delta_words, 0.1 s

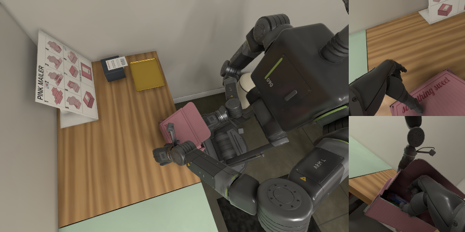R 141 770 269, -52 81 -26, -74 -58 -34, 18, tips 16 25 124, 15 72 126, 6 44 75, -10 40 66, -21 39 60. L -1 778 208, 16 88 44, 91 -31 28, 75, tips 22 21 120, 15 -94 127, 6 -43 73, -10 -40 65, -21 -39 58. Base. Camera 1665, 5 90 43, 100 -6 0

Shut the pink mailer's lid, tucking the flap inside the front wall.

R right 11 away 5 tipaway 1 open 19t494481500i500501500m500500500r500500499l500500500 L right 3 down 16 away 2 tipnear 4 tipleft 8 close 53t495457508i501528501m500500497r500500497l501499497 B500500500
